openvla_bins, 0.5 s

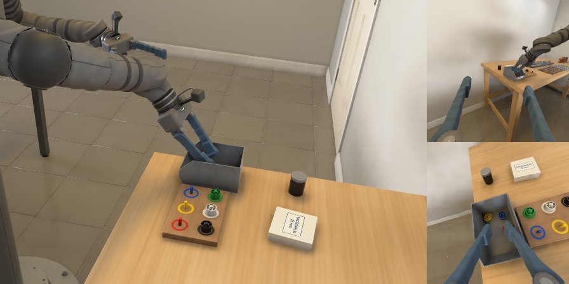R -12 36 1144, 57 76 32, -27 54 -79, 29. L -206 -251 1409, 73 46 -51, -68 43 -59, 124. Camera 690, 8 -85 -52

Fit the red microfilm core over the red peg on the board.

132 139 136 129 123 125 61 128 128 128 128 128 128 255
